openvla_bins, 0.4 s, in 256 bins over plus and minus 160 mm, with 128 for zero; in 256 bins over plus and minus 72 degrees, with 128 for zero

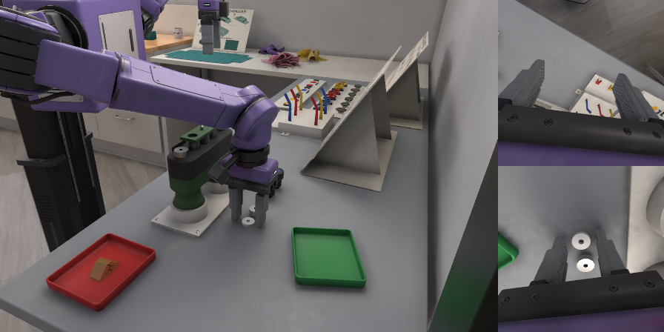R -1 97 690, -2 89 46, -91 -20 36, 41. L -102 -330 980, -2 89 46, 10 -45 89, 94. Base. Camera 1269, 2 -89 -46

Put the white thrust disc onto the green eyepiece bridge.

128 128 128 128 128 128 110 128 128 128 128 128 128 255 128 128 128
